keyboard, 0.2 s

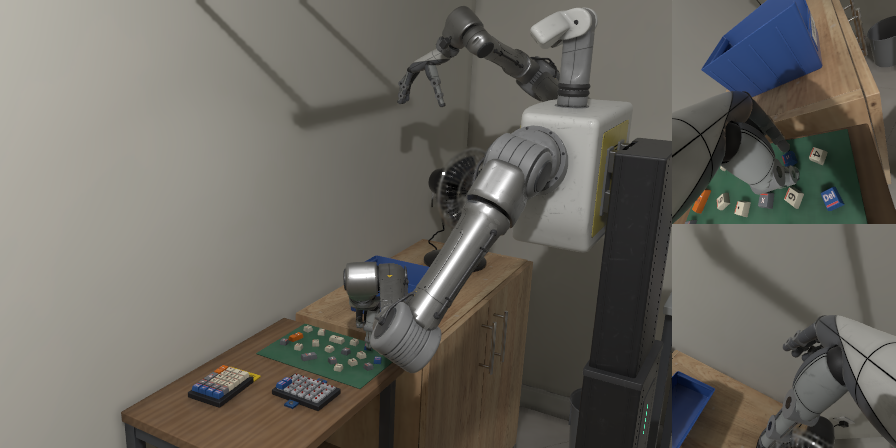R 237 265 1992, 0 100 0, -80 0 60, 104, tips 9 -10 133, 25 112 135, 7 113 135, -11 113 131. L 92 814 1632, 0 100 0, -15 0 -99, 12, tips 15 -31 135, 17 -70 136, 7 -47 80, -11 -43 71. Base. Camera 1647, 0 30 95, 100 -1 0

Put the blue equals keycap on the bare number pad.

L> a2 f5 w5
